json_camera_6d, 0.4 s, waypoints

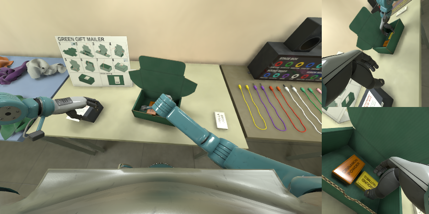R 23 12 616, 0 54 84, 26 -81 52, 59, tips 15 9 124, 21 83 125, 4 84 125. L -315 28 476, 0 42 91, -70 64 -30, 37, tips 15 -21 124, 21 -73 125, 4 -73 125. Base. Head 0 57. Camera 566, 0 -54 -84
{"right": {"position": [0.023, 0.012, 0.616], "rotation": [-0.965, -0.221, 0.138, 0.260, -0.812, 0.523], "gripper": 0.059, "thumb": [0.015, 0.009, 0.124], "index": [0.021, 0.083, 0.125], "middle": [0.004, 0.084, 0.125]}, "left": {"position": [-0.315, 0.028, 0.476], "rotation": [0.711, 0.639, -0.296, -0.704, 0.643, -0.303], "gripper": 0.037, "thumb": [0.015, -0.021, 0.124], "index": [0.021, -0.073, 0.125], "middle": [0.004, -0.073, 0.125]}, "base": [0.000, 0.000, 0.000], "head": [0.001, 0.999]}

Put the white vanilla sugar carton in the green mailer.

{"right": {"position": [0.029, -0.019, 0.534], "rotation": [-0.966, -0.220, 0.139, 0.260, -0.810, 0.525], "gripper": 0.059, "thumb": [0.015, 0.010, 0.124], "index": [0.021, 0.084, 0.125], "middle": [0.004, 0.085, 0.125]}, "left": {"position": [-0.315, 0.028, 0.476], "rotation": [0.710, 0.638, -0.296, -0.704, 0.643, -0.303], "gripper": 0.037, "thumb": [0.015, -0.020, 0.124], "index": [0.021, -0.073, 0.125], "middle": [0.004, -0.073, 0.125]}, "base": [0.000, 0.000, 0.000], "head": [0.001, 0.999]}
